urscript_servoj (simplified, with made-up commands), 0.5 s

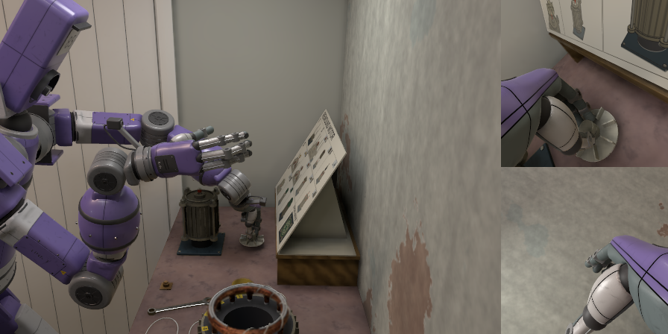R joints 60 -3 15 136 8 -70 79, 545 -237 490, 83 53 18, 52 -85 10, 96, tips 15 -12 123, 21 106 124, 4 106 125, -13 107 122. L joints 109 19 -115 62 64 -81 120, 631 205 45, 0 0 -100, -39 -92 0, 14, tips 13 -33 124, 24 -61 126, 6 -62 124, -10 -41 57. Torso joints 449. Base. Camera 525 -1099 747, 7 93 -35, 100 -8 0
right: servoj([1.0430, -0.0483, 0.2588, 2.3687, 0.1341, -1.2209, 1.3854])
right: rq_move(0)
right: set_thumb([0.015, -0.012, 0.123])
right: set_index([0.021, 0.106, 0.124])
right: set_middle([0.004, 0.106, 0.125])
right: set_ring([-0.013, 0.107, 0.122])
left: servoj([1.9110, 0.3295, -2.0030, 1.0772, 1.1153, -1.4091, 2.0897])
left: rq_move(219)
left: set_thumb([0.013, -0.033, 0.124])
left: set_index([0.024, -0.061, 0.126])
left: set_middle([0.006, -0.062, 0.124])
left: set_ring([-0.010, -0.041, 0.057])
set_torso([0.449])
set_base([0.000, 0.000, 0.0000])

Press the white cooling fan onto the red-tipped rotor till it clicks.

right: servoj([1.0419, -0.0487, 0.2584, 2.3688, 0.1334, -1.2205, 1.3853])
left: servoj([2.1225, 0.4367, -1.9648, 1.2971, 1.1727, -1.5277, 1.9884])
left: rq_move(255)
left: set_thumb([0.019, -0.060, 0.113])
left: set_index([0.021, -0.044, 0.120])
left: set_middle([0.006, -0.053, 0.120])
left: set_ring([-0.010, -0.043, 0.056])
set_base([0.000, 0.000, -0.0001])
